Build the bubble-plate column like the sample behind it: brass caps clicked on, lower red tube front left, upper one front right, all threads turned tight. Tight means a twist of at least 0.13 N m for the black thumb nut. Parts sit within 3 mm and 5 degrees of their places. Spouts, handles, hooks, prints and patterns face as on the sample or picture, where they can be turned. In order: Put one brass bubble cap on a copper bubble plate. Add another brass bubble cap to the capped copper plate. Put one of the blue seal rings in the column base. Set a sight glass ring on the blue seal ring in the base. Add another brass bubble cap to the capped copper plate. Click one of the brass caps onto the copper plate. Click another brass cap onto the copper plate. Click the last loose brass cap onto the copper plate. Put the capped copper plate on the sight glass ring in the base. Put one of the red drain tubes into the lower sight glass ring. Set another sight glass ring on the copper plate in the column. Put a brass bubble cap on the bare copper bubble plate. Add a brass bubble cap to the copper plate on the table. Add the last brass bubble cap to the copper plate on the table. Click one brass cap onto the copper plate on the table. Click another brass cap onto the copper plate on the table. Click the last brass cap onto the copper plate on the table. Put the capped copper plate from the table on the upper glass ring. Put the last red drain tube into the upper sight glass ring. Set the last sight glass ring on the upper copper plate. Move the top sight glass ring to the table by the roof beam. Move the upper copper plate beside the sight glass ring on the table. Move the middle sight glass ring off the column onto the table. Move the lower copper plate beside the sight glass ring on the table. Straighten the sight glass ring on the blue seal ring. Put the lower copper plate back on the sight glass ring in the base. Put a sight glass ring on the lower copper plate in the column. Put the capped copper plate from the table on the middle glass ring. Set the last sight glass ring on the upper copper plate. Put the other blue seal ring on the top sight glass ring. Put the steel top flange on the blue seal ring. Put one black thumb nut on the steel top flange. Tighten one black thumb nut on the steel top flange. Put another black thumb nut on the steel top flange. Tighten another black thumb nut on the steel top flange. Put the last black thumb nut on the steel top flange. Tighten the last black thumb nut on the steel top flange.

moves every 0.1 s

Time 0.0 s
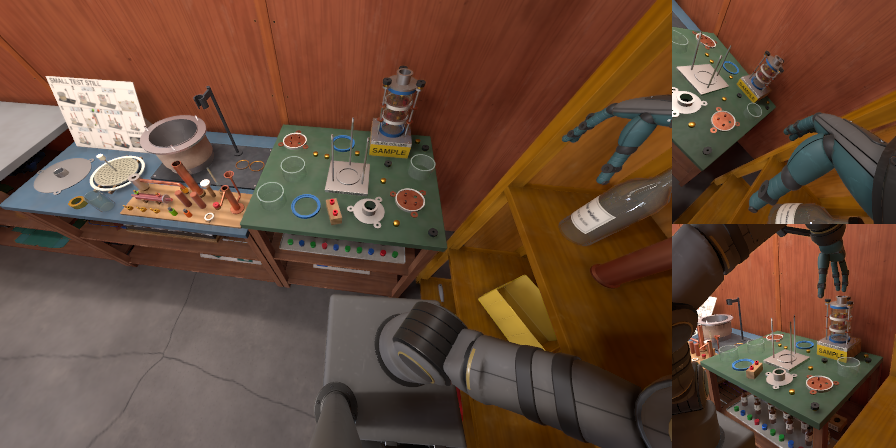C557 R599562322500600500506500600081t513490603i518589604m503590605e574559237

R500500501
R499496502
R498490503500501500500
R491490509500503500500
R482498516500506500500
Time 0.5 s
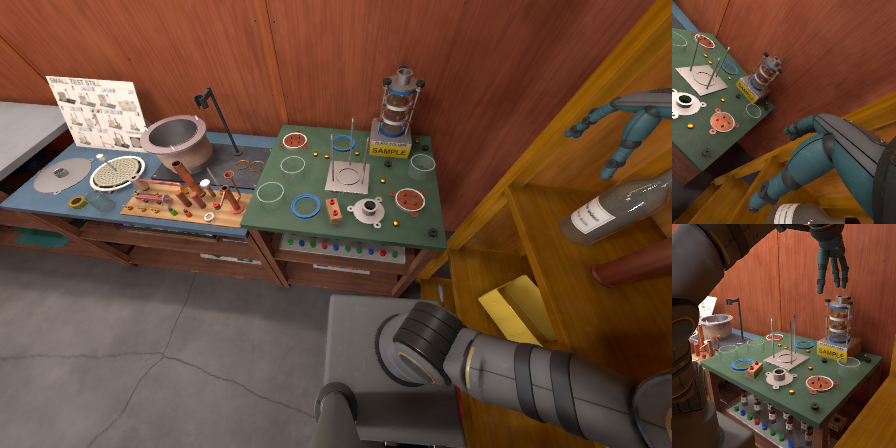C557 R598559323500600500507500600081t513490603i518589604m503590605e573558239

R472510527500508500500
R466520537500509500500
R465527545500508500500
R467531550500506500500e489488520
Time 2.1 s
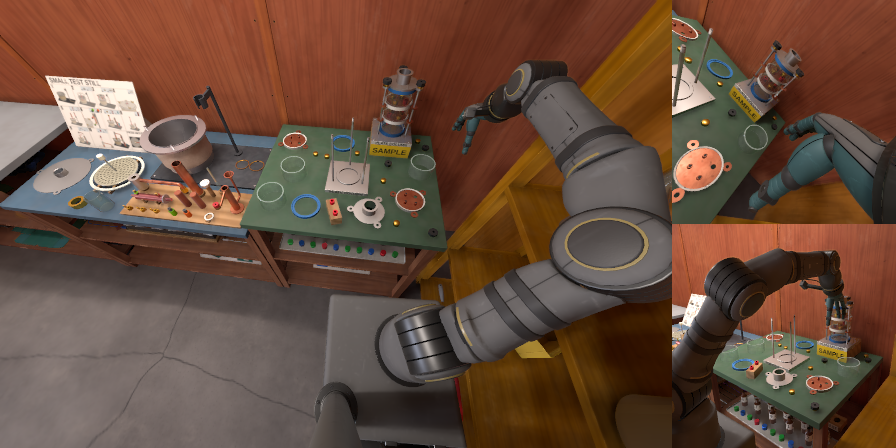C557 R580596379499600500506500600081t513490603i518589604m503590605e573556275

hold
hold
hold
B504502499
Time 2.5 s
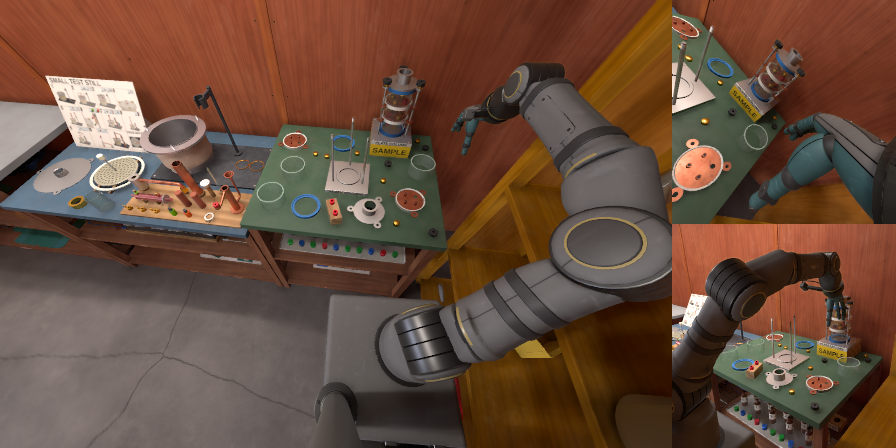C557 R580597379500600500506500600081t513490603i518589604m503590605e573557276

B516506496
R500501501 B531511492
B546516488
B554519486
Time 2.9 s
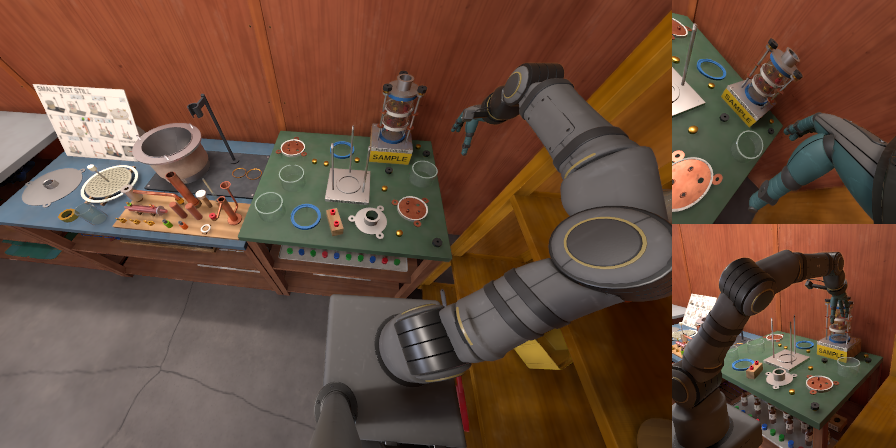C557 R581596387500600500506500600081t513490603i518589604m503590605e574556281

B557520486
B553519487
B545516489
B531511492
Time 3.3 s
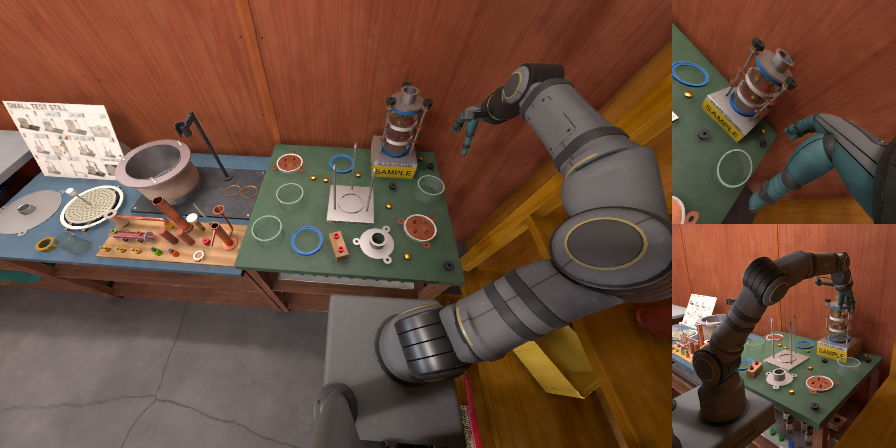C557 R584598383500600500506500600081t513490603i518589604m503590605e578558277

B515505496
hold
hold
hold
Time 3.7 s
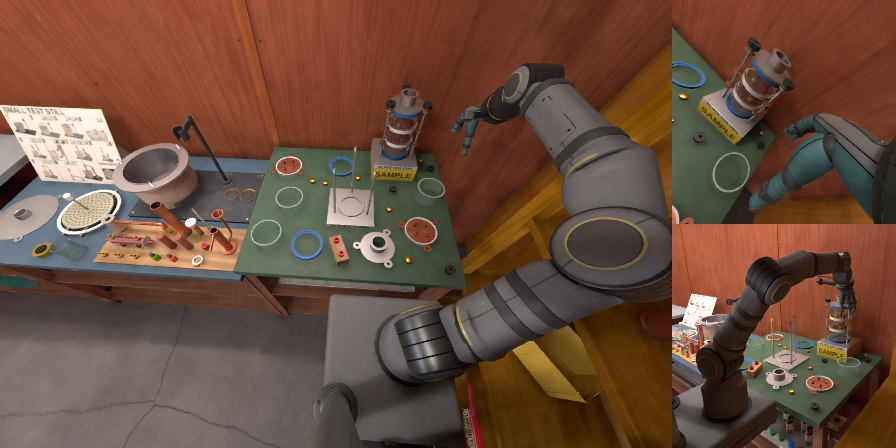C557 R581597380500600500505500600081t513490603i518589604m503590605e574556276

hold
hold
Rt500498499i500503498m500501499
Rt500491496i500510495m500507497
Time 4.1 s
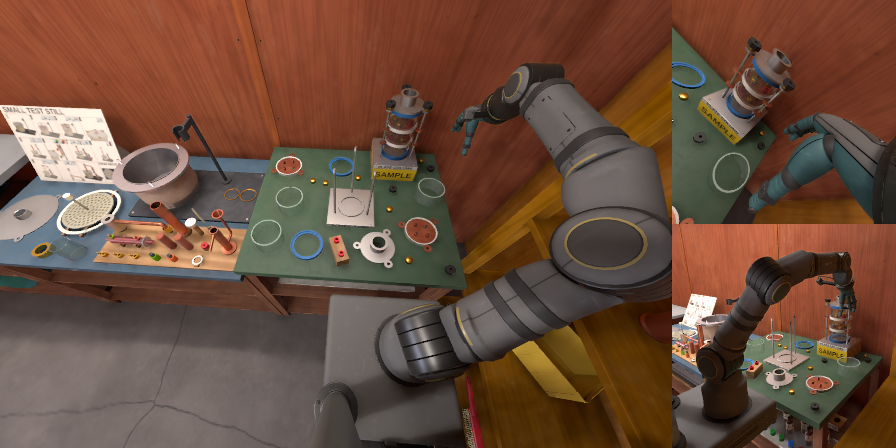C557 R581597380500600500505500600081t513488603i518590604m503590605e574556276

Rt499485492i500517490m500514492
Rt498483488i500518487m500515490
Rt500487489m500514489
Rm500509492
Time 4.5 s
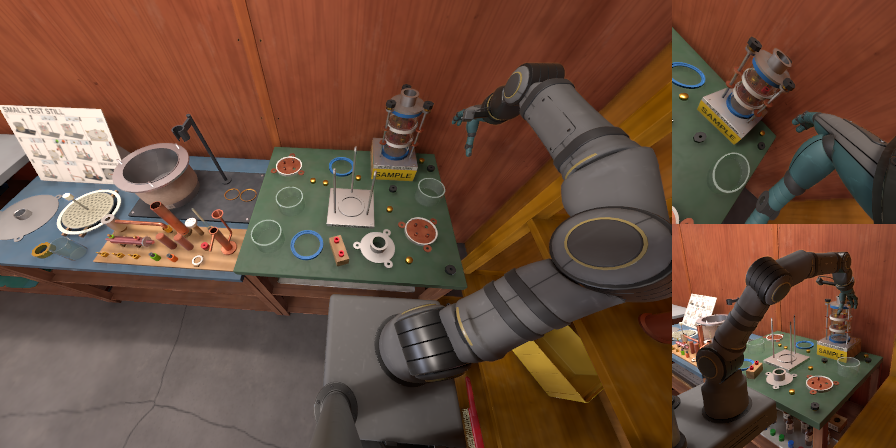C557 R581597380500600500505500600081t512471591i518608591m503607594e574556276

hold
hold
R499496500500498500500t500501502i500498502m500498502
R496495499500496500500t500507506i500492506m500492507
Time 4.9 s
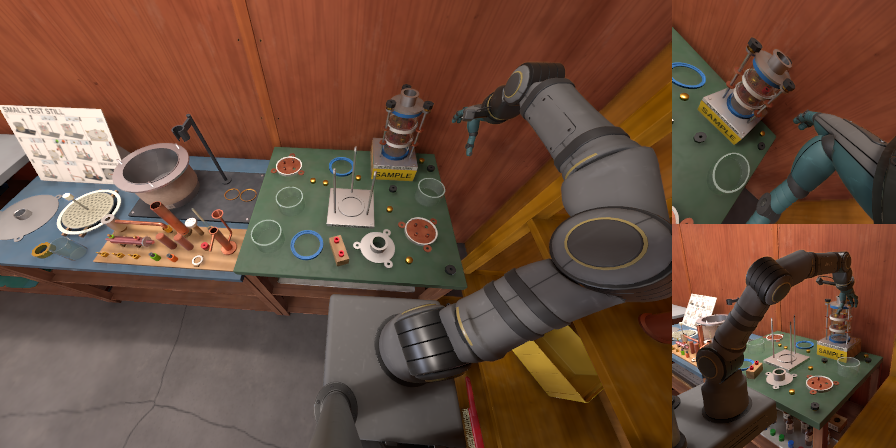C557 R581596380500600500504500600081t512470590i518609591m503609592e574556276

R489506497500492500500t500511509i500488509m500489509
R481523495500489500500t501511508i500488509m500488509
R472540493500486500500i500489508m500487508
R467549491500483500500i500488507m500487506
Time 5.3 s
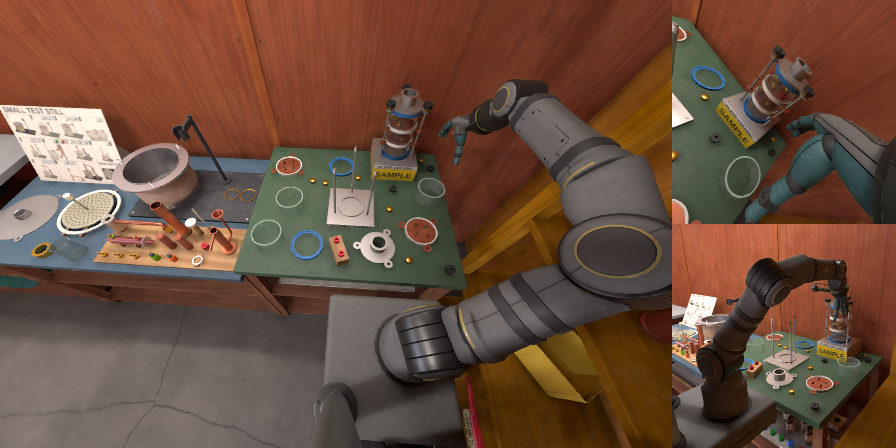C557 R574605378501600500491500600081t513481599i518595601m503594603e576557274

R464554490500481501500t500504502i500485505m500487503
R463556489500480501500t500505502i500485503m500488501
R462556490500480501500t500507504m500489501
R461555490500480500500t500508503i500491500m500487500
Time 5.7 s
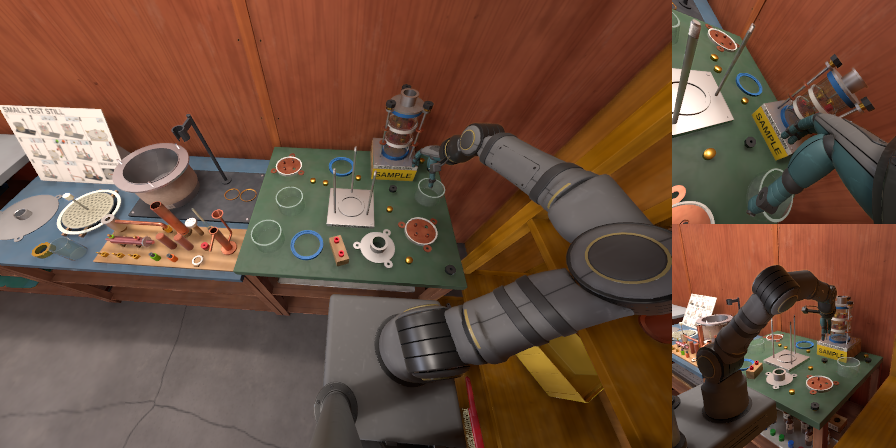C557 R562622375500600500470500595081t513487602i518579605m503581605e581561274

R462554491500480500500t500511503i500496500m500495500
R465552492500481500500t500510502i500496500m500495500
R471547494499483501500t500511501i500496500m500497500
R478540496500486500500i500501500m500499500
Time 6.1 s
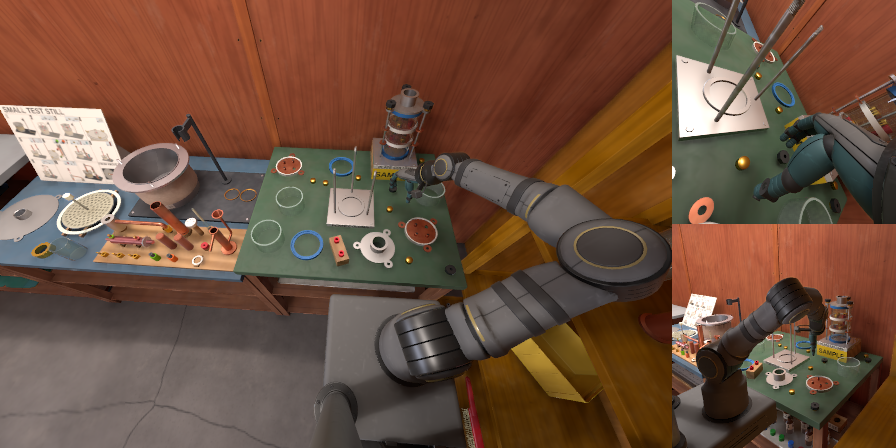C557 R550641372500600500448500586063t513498605i518574605m503573605e586568279

R486530498500490500500t500511501i500493500m500496500
R493520499500494500500t499500500i500498500m500499500
R498510500t500503500
R500504500
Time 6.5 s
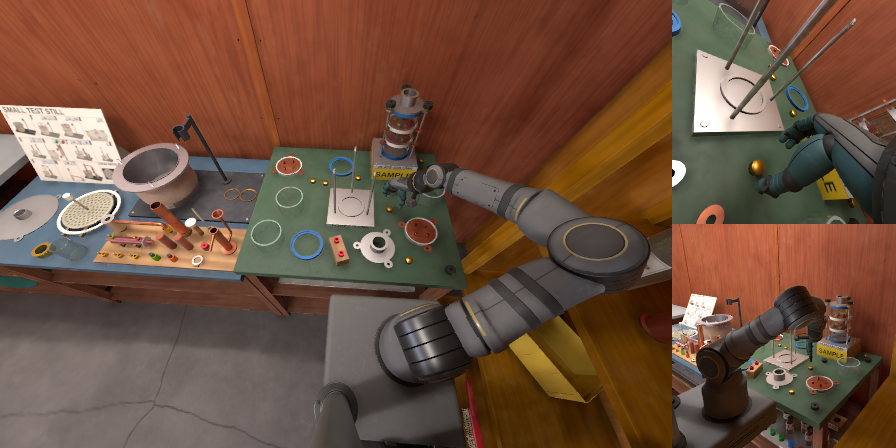C557 R546649371500600500440500580054t513505605i518571606m503571605e588573283

hold
Ri500499500m500499500
Rt500514499i500490499m500494499
Rt500500499i500501500m500500499
R500500500t500499500i500503500m500501500
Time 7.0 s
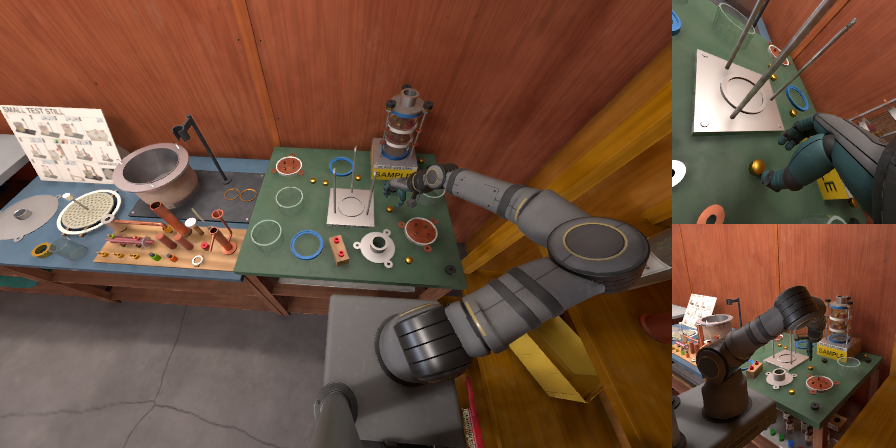C557 R546649371500600500440500580044t513512604i518567605m503569605e588573283

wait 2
Rt500499500
hold
R500501500t500502500i500497500m500497500
R500511501t500504500i500495500m500495500
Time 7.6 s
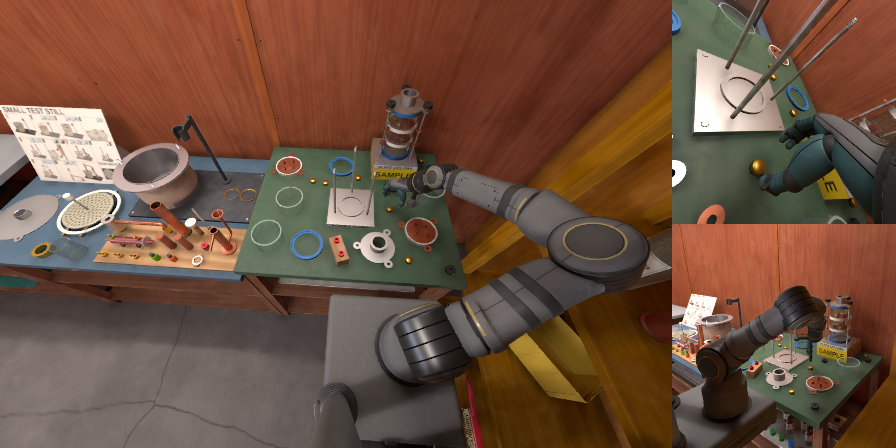C557 R546650371500600500441500580049t513508605i518570605m503569605e588573283

R500521502m500495500
R500529502500499500500t500504500i500495500m500495500
R499530502t500504500i500495500m500495500
R499525501t500504500i500495500m500495500
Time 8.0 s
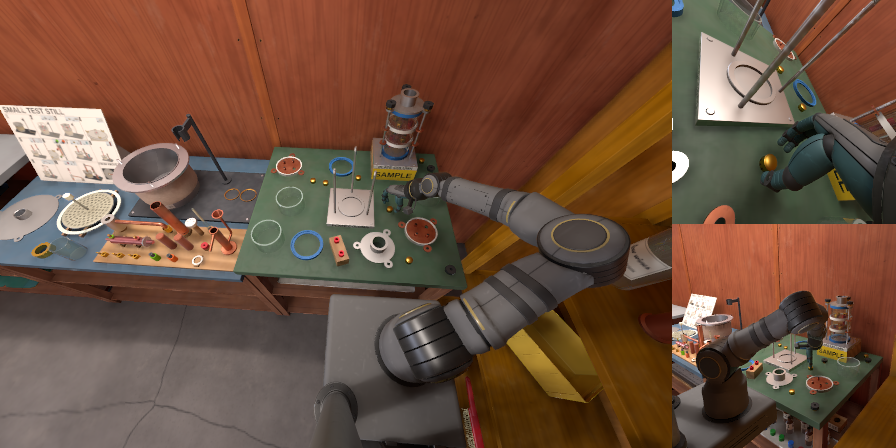C557 R546658371500600500440500580040t513512605i518565605m504564605e589576287

R499519500t500504500i500495500m500495500
R500510500t500504500i500495500m500495500
Rt500505500i500495500m500495500
Rt500505500i500495500m500495500
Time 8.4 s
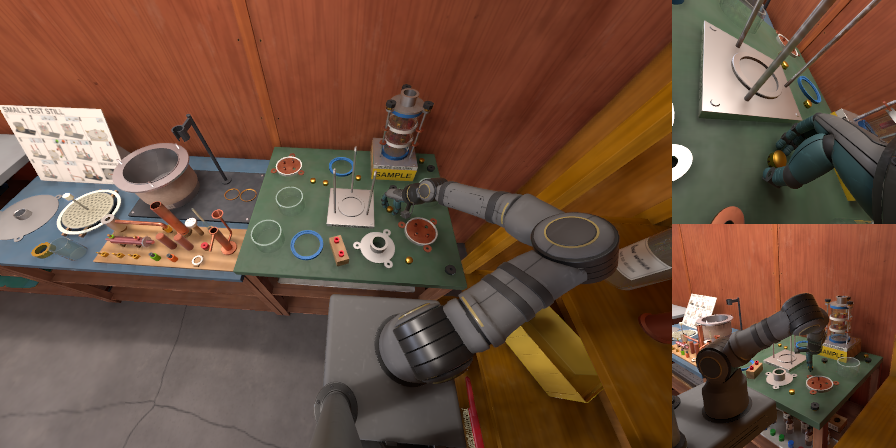C557 R546663372500600500440500580027t513518605i518558605m504557605e589578289

R500500500t499506500i500495500m500495500
Rt499506500i500495500m500495500
Rt500506500i500494500m500495500
Rt500503500i500494500m500497500
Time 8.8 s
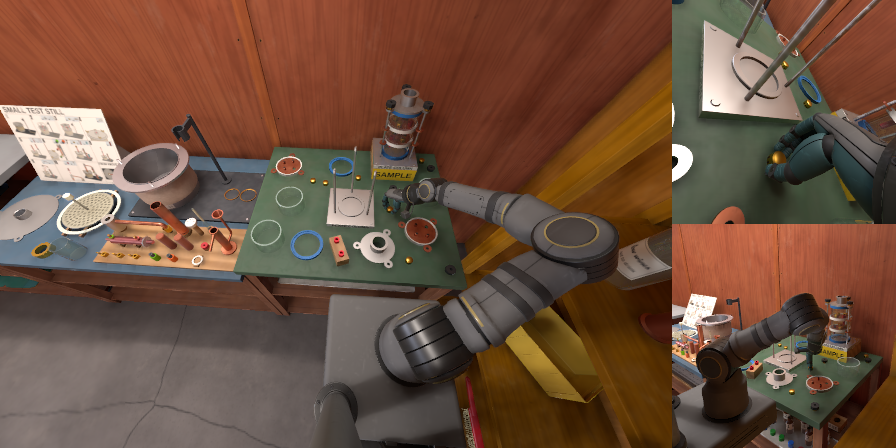C557 R546663371500600500440500580017t513522605i518552606m503553606e589578289

Rt500500499i500494500m500501500
Rt500507498i500498499m500498499
R500499500t501512497i500497498m500497499
R501493500t501509498i500499498m500497499
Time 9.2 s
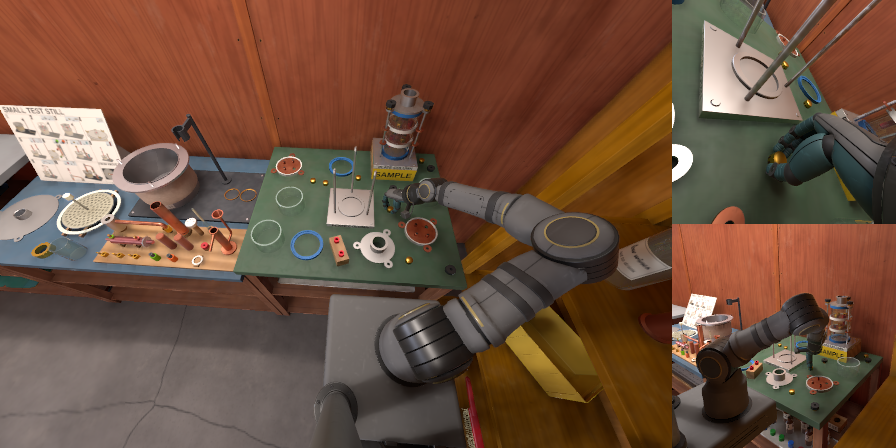C557 R546663371500600500440500580015t513524604i518551605m503553606e589578289

R502486499i500497499
R507482492i499496499
R513482482500499500500m500496498
R521484469500498500500
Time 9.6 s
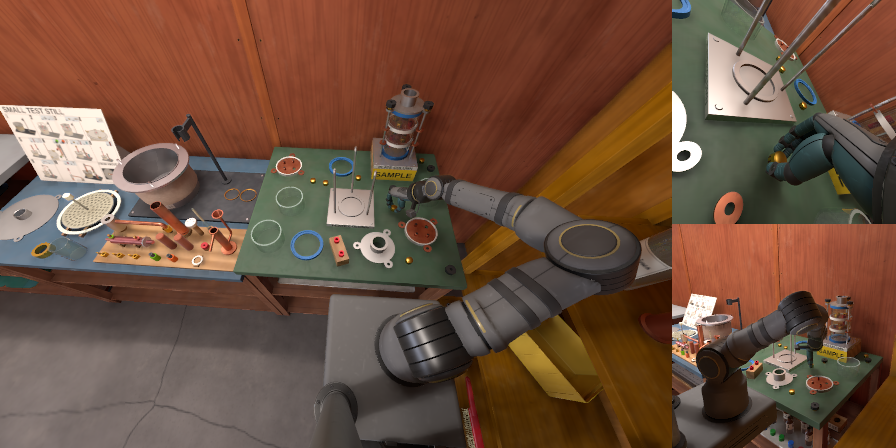C557 R548658369500600500440500580015t513524604i518551605m503553606e590576284

R527486460500496500500
R530490454500494500500t500508498i500495498
R529493454500493500500t500509498m501496499
R526497460500493501500t500510497i500494498
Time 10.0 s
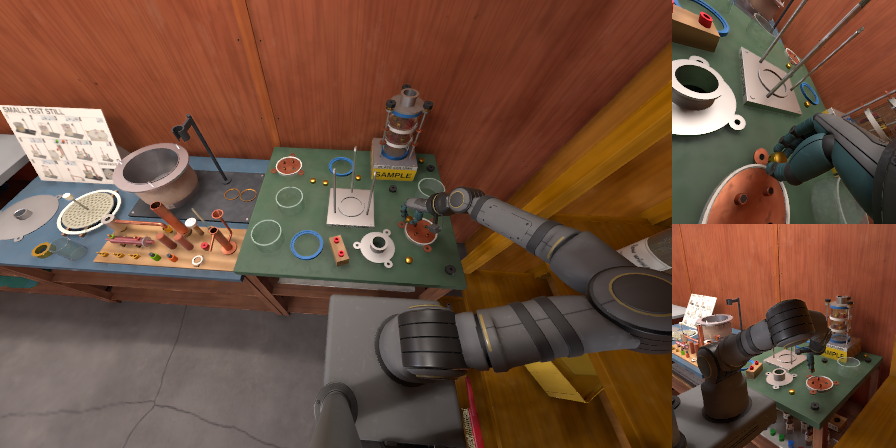C557 R559654352500600501434500575015t513524604i518550605m503553605e596576266

R522501468499493501500
R516506479499495500500i500495499m500495498
R509508487499496500500t500508498i500496499
R504506494t500507499i499497499m500496498
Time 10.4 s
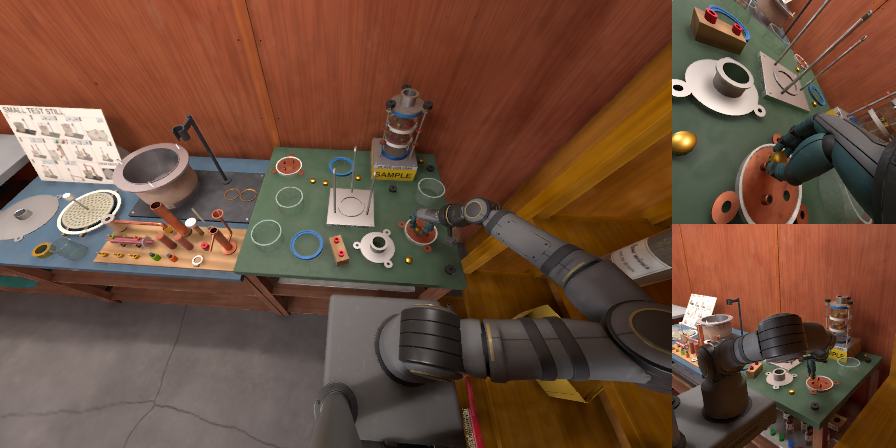C557 R564656345500600500430500571015t513524604i518550605m503553606e598581256

Ri499497499
hold
R500500501
hold
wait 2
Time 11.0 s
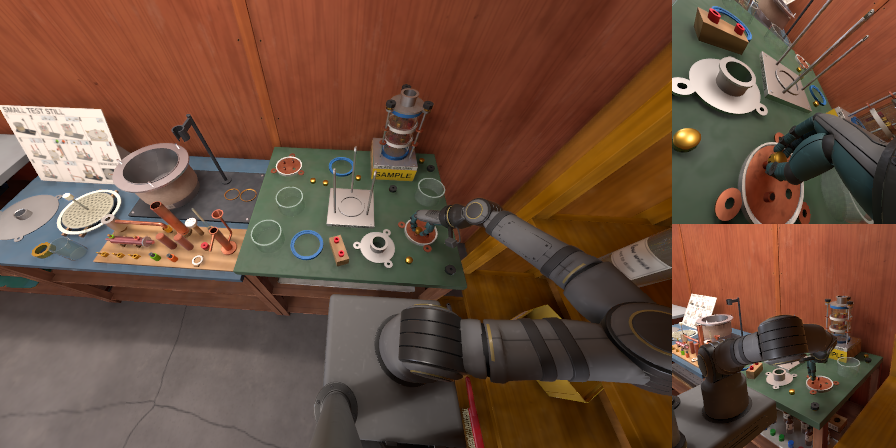C557 R564656344500600500430500571015t513524605i517550605m503553605e599582256

R499505501
R499511502
R499515502
R500514501
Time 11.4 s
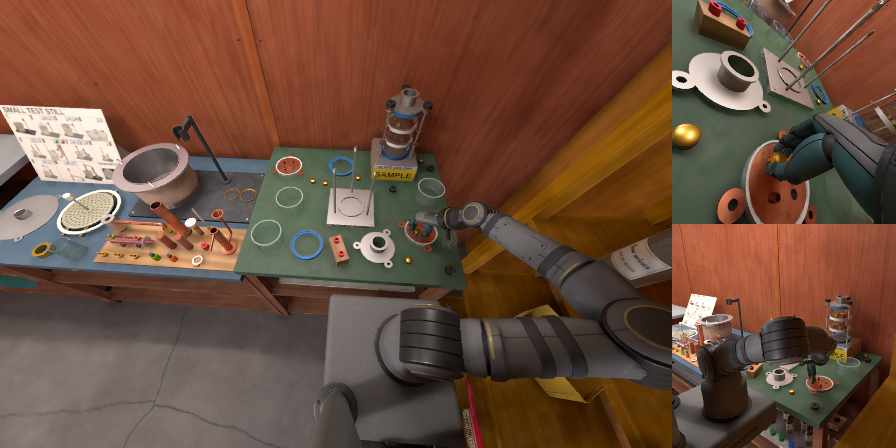C557 R564660345500600500430500571015t513524605i517550605m503553605e599583257

hold
R500504500
hold
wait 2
Rt500504499i500498499m500498499
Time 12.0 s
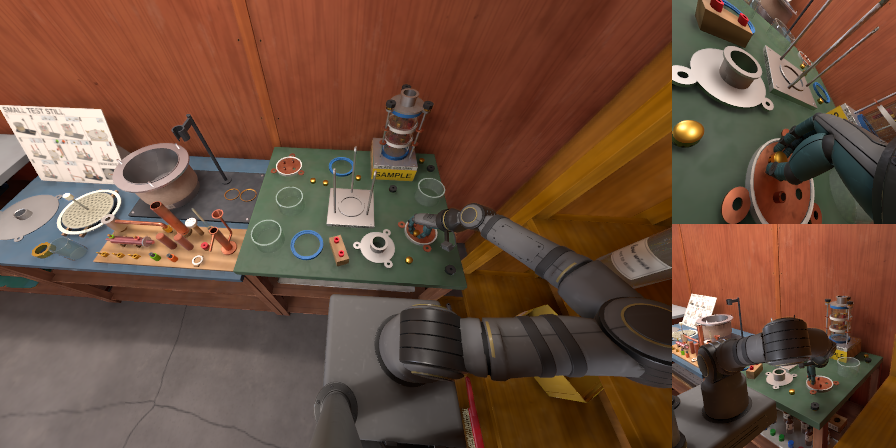C557 R564661345500600500430500571015t513524605i517550605m503553605e599583258

R500501501t500499500i500499500m500499500
Ri500501500m500501500
R500500501t500498500i500502500m500502500
Rt500498500i500503500m500503500
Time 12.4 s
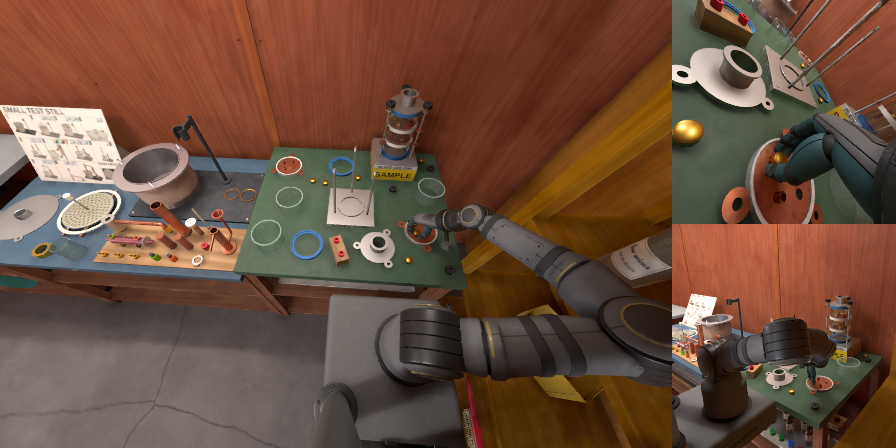C557 R564661345500600500430500571018t513522605i518551605m503554605e599583258

R500498500t500497500i500503500m500503500
R500494500t500494500i500509500m500507500
R500489500t500496500
R500487501
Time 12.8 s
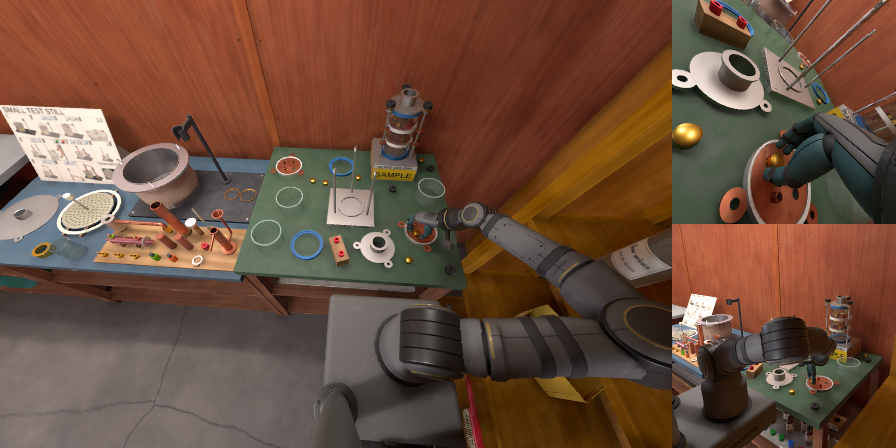C557 R564660345500600500430500571029t513517605i518559605m503560605e599583257

R500489501
hold
hold
hold
R500493501t500499499i500502500m500501500
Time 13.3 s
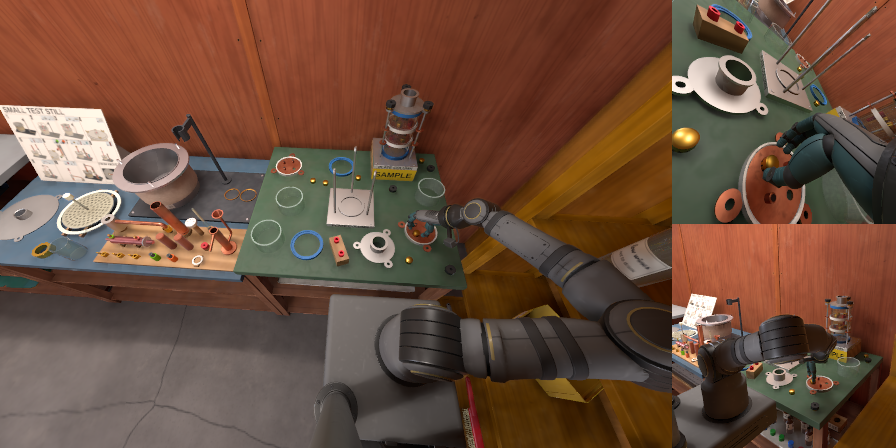C557 R564657345500600500430500571032t513517605i518561605m503562605e599582257

R498486503t500493499i500507500m500507500
R493479512t500490500i500510500m500510500
R486478523500499500500t500492500
R479479536500498500500
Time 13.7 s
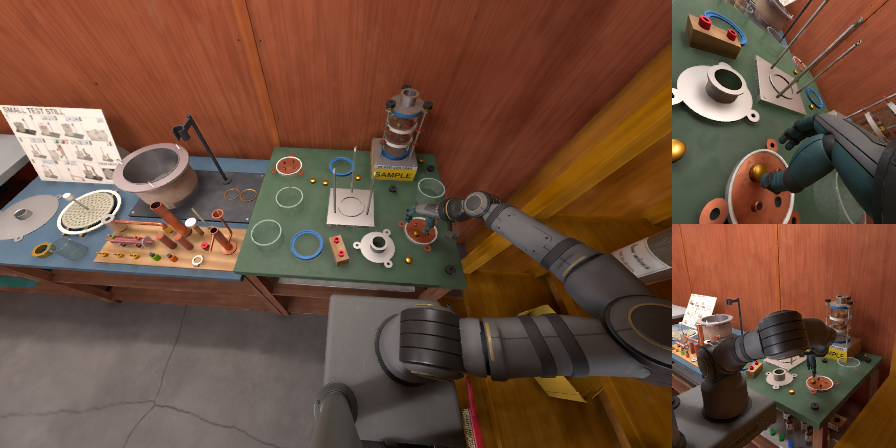C557 R562651348500600500429500571049t512509605i518570605m503570605e598579259

R473480546500497500500
R470483552500497500500
R468486555500497500500
R468490555501497500500
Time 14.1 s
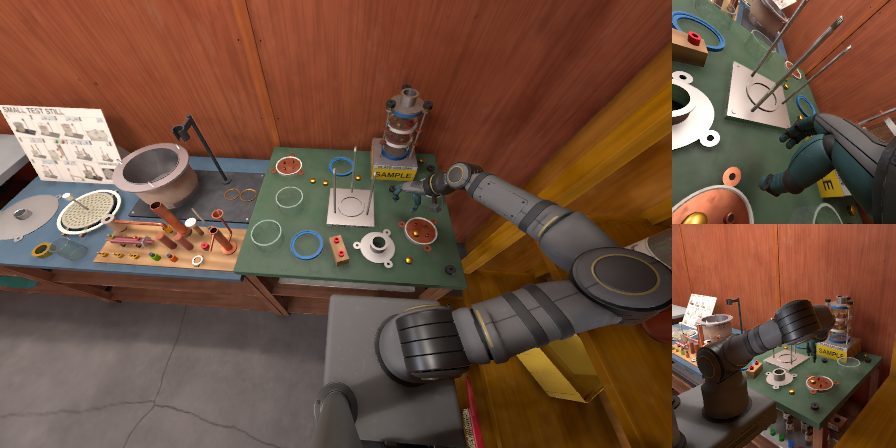C557 R552645365500600499427500568051t512508604i518571605m503572605e594578277

R467493555
R467497555
R466500555500501499500
R465504555500504499500
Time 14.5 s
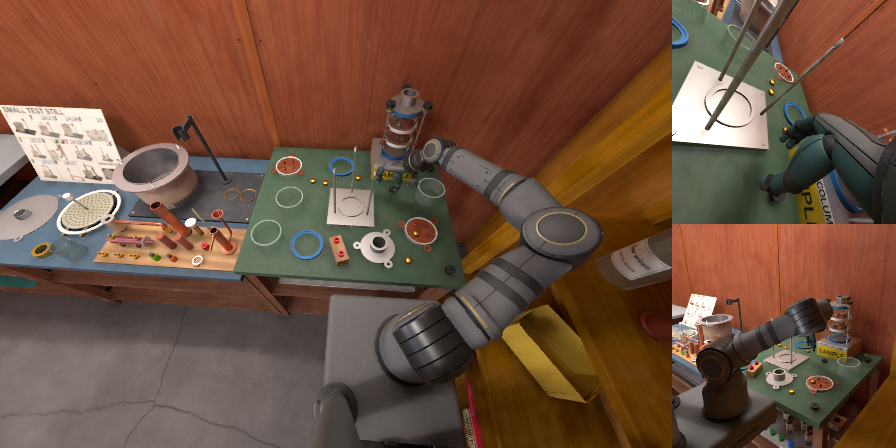C557 R542643382500600500425500567051t512508604i518571605m503572605e586581296

R464506553501506499500
R464509550501508500500
R465511545501509500500
R469512538501510500500
